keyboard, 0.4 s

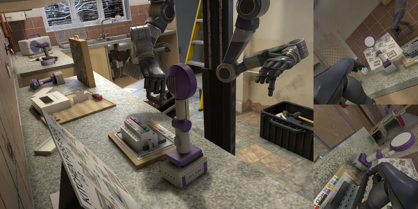R -38 314 848, -18 98 -11, 50 -1 -87, 59, tips 16 -4 124, 15 94 127, 6 45 62, -10 43 56, -22 42 50. L 344 312 848, -47 76 -44, 56 64 53, 96, tips 15 12 123, 21 -106 124, 4 -106 125, -13 -107 122, -28 -104 102. Base. Camera 1402, -4 37 93, 99 10 0

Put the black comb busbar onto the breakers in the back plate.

R> d4 f56 w1 j1 x15
